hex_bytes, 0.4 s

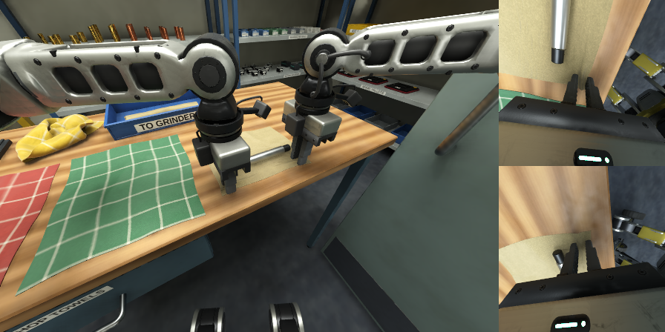R 119 257 309, 0 100 0, 45 0 -89, 15. L -43 257 224, 0 100 0, 45 0 -89, 15. Base. Head -3 43. Camera 1120, 0 68 73, 100 0 0

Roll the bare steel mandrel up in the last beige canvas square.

8057D47F9804805801EAE8047CE8008067FA806EA3800800800800800
